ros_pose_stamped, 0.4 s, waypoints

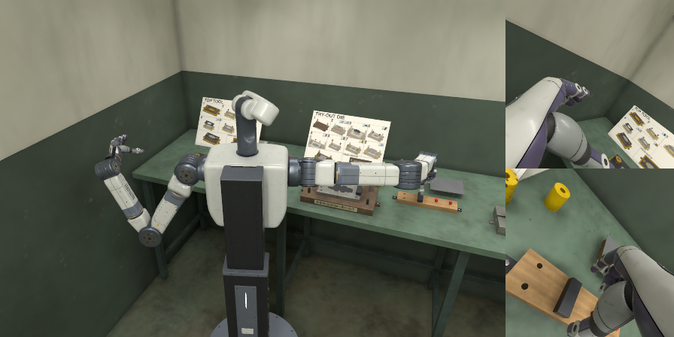R 403 -770 84, -5 -13 -99, 95 -31 0, 55, tips 15 -1 125, 15 95 126, 6 43 74, -10 40 66, -21 39 60. L 269 519 355, 84 -49 -23, -54 -79 -28, 96, tips 15 12 123, 21 -106 124, 4 -106 125, -13 -107 122, -28 -104 102. Base. Camera -1170 -144 1075, 86 9 -50, 9 -100 -3
right_pose: {position: {x: 0.4032, y: -0.7705, z: 0.0841}, orientation: {x: 0.807, y: 0.586, z: -0.058, w: 0.040}}
right_gripper: {position: 0.0555}
right_thumb: {thumb_x: 0.0150, thumb_y: -0.0014, thumb_z: 0.1245}
right_index: {index_x: 0.0146, index_y: 0.0950, index_z: 0.1255}
right_middle: {middle_x: 0.0062, middle_y: 0.0431, middle_z: 0.0739}
right_ring: {ring_x: -0.0097, ring_y: 0.0403, ring_z: 0.0660}
right_little: {little_x: -0.0214, little_y: 0.0389, little_z: 0.0596}
left_pose: {position: {x: 0.2686, y: 0.5185, z: 0.3548}, orientation: {x: 0.720, y: -0.314, z: 0.615, w: 0.074}}
left_gripper: {position: 0.0960}
left_thumb: {thumb_x: 0.0150, thumb_y: 0.0120, thumb_z: 0.1231}
left_index: {index_x: 0.0211, index_y: -0.1056, index_z: 0.1242}
left_middle: {middle_x: 0.0040, middle_y: -0.1062, middle_z: 0.1253}
left_ring: {ring_x: -0.0126, ring_y: -0.1069, ring_z: 0.1215}
left_little: {little_x: -0.0282, little_y: -0.1044, little_z: 0.1022}
base: {forward: 0.0000, left: 0.0000, turn_left: 0.000}

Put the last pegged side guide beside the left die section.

right_pose: {position: {x: 0.4032, y: -0.7703, z: 0.0709}, orientation: {x: 0.808, y: 0.585, z: -0.057, w: 0.041}}
right_gripper: {position: 0.0553}
right_thumb: {thumb_x: 0.0150, thumb_y: 0.0001, thumb_z: 0.1245}
right_index: {index_x: 0.0147, index_y: 0.0935, index_z: 0.1256}
right_middle: {middle_x: 0.0062, middle_y: 0.0436, middle_z: 0.0732}
right_ring: {ring_x: -0.0097, ring_y: 0.0402, ring_z: 0.0651}
right_little: {little_x: -0.0210, little_y: 0.0394, little_z: 0.0593}
left_pose: {position: {x: 0.2684, y: 0.5187, z: 0.3547}, orientation: {x: 0.720, y: -0.314, z: 0.615, w: 0.074}}
